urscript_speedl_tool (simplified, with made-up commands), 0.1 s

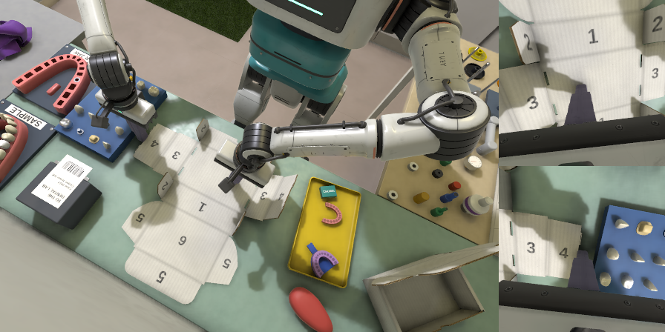R -239 702 392, -1 100 0, -90 -1 44, 0. L 19 706 267, -15 99 7, -88 -17 44, 0. Camera 1541, 8 91 40, 100 -9 0

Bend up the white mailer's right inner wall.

right: speedl(in_tool([0.005, -0.060, -0.135, 0.00, 0.00, 0.00]), a=5)
right: rq_move(255)
left: speedl(in_tool([0.000, -0.002, 0.000, 0.00, 0.00, 0.00]), a=5)
left: rq_move(255)
